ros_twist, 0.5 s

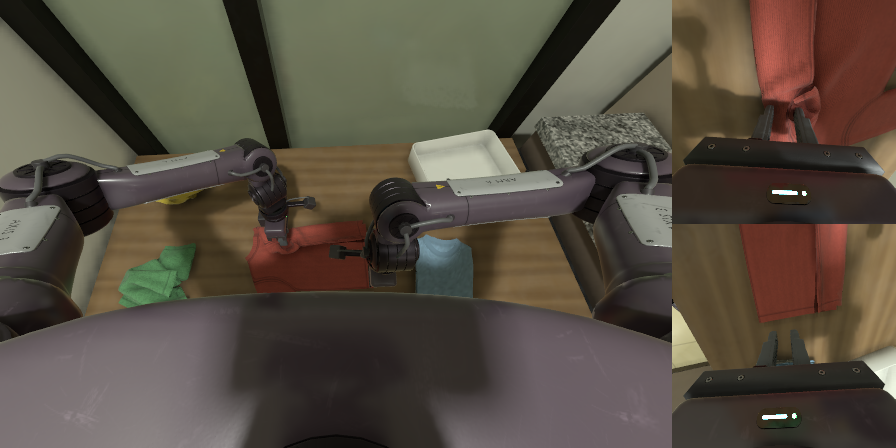R 309 -87 120, 21 1 -98, 98 3 21, 18. L 419 148 20, -11 -1 -99, -99 -3 11, 29. Base. Head 0 64. Camera 118 0 724, 43 0 -90, 0 -100 0

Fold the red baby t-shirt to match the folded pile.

right_twist: {linear: {x: 0.000, y: 0.000, z: 0.000}, angular: {x: 0.00, y: 0.00, z: 0.00}}
right_gripper: {position: 0.018}
left_twist: {linear: {x: 0.015, y: -0.001, z: 0.001}, angular: {x: 0.00, y: -0.01, z: 0.00}}
left_gripper: {position: 0.042}
cmd_vel: {linear: {x: 0.000, y: 0.000}, angular: {z: 0.000}}
head: {pan: 0.00, tilt: 0.00}
